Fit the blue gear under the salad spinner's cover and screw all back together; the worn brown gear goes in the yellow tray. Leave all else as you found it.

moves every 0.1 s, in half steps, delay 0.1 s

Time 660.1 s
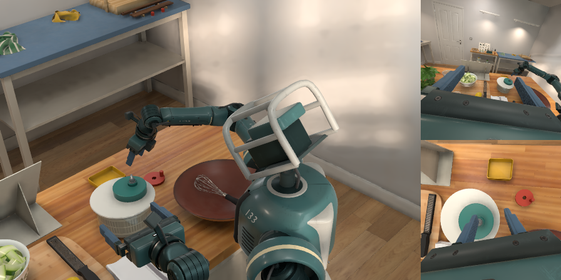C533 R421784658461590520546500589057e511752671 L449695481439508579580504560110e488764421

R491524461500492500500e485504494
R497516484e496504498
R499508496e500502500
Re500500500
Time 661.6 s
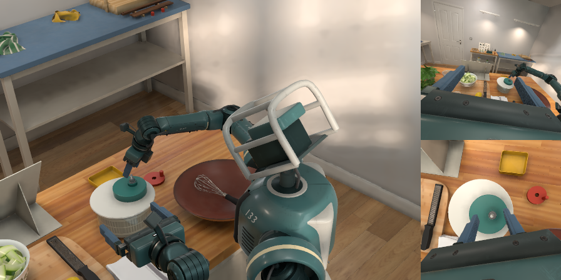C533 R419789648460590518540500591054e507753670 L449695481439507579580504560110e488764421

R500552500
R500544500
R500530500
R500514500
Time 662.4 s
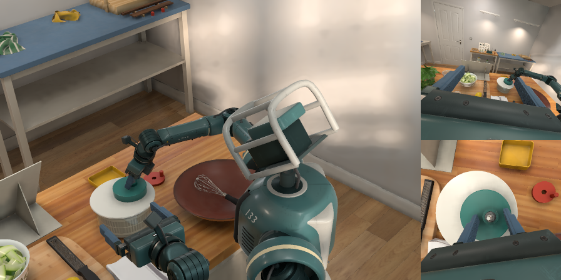C533 R419800648460590518541500591054e508755670 L449695481439507579580504560110e488764421

R500500500500500500460
R500500500500500500460
R500500500500500500467
hold
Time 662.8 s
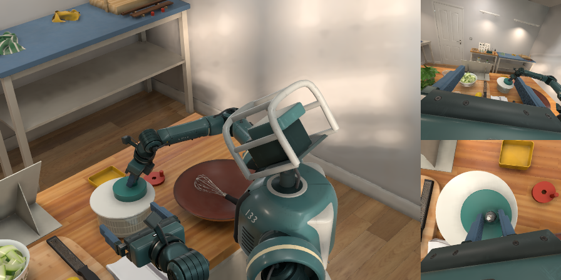C533 R419800648460590518541500591033e508755670 L449695481439507579580504560110e488764421

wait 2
R500482500
R500462500
R500436500
R500420500
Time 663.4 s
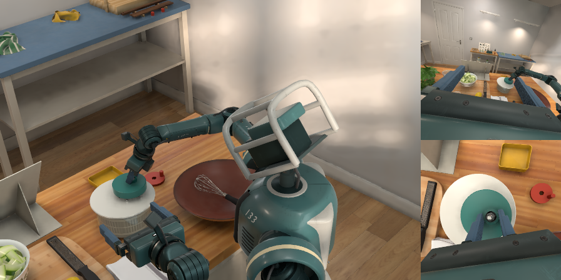C533 R419795649460590518541500591033e508755670 L449695481439508579580504560110e488764421

R503410507
R511418520499504498500
R526444551499510498500
R541474580499516498500
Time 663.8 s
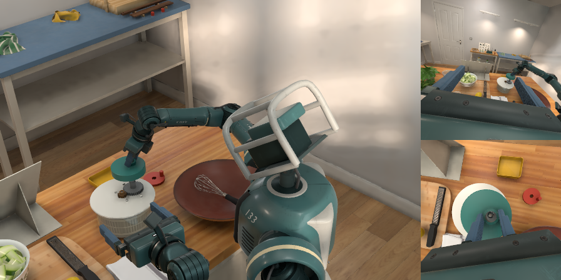C533 R420778651461590518542500591033e507751670 L449695481439507579580504560110e488764421

R549502596499520498500
R549520599500520500500
R548538595500520500500
R546550589500520500500
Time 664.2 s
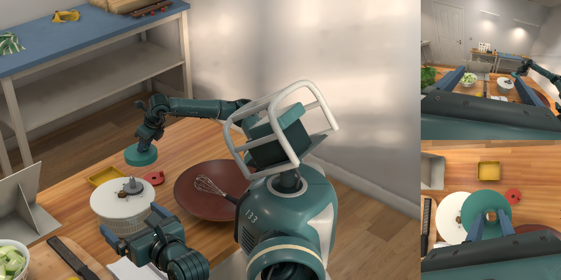C533 R430779671464591523554500584033e519749673 L449695481440507579580504560110e488764421

R543558586502520499500
R543562586502520499500
R544564583500520500500
R544564583501520502500
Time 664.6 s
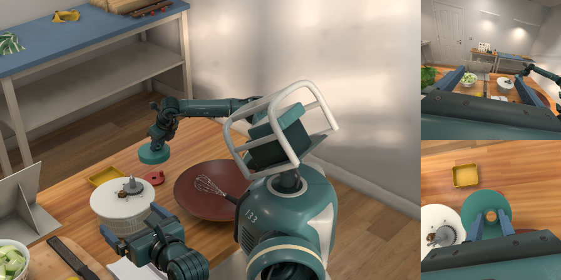C533 R439791689469591528566499576033e530748675 L449695481440508579580504560110e488764421

R544562583501520502500
R544562583500520500500
R544564583500520500500
R542566581503518500500
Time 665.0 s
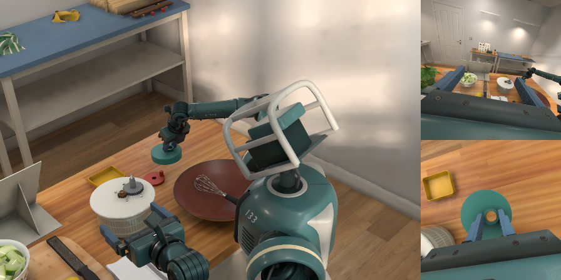C533 R448805706473591532576500565033e536746675 L449695481440507579580504560110e488764421

R540568575503520500500
R537572568503518500500
R524572545500514500500
R512568524
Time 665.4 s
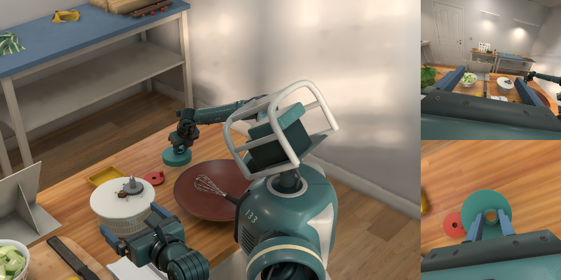C533 R456819721477590537584499554033e536747675 L449695481439508579580504560110e488764421

R503552507500502500500
R501536502
R502518499
R502506499
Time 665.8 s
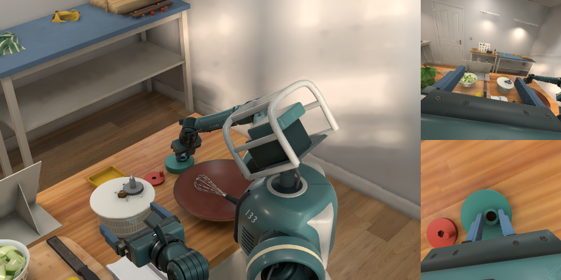C533 R457829723478590537585500553033e532750675 L449695481439508579580504560110e488764421

R502504499500500500500
hold
hold
R500500500
R500498500500500500518
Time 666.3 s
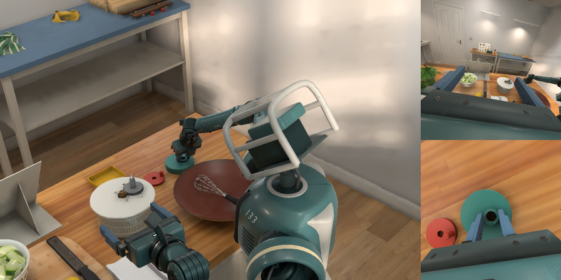C533 R457829723477590537585500553033e532750675 L449695481439507579580504560110e488764421

hold
hold
hold
R499496498
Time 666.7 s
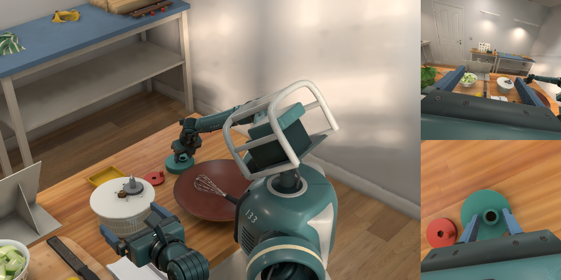C533 R457829723477590537585500553051e532750675 L449695481439508579580504560110e488764421

R499482498
R497462497
R489440480500498500500
R475428459500494500497
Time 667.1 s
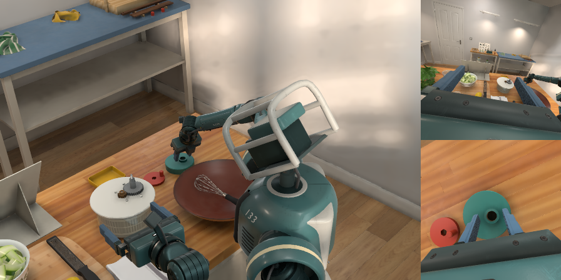C533 R457825723477590537585499553051e534748675 L449695481439508579580504560110e488764421

R462430433501492502500
R452442418501492502500
R449450410501490502500
R446450407501490502497
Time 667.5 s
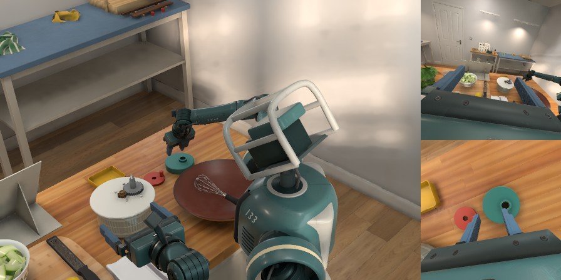C533 R450811710475589537582500557048e536746675 L449695481439507579580504560110e488764421

R446450407503490503500
R447450409503490503500
R447450409501488502500
R447450409501488502497e448510496
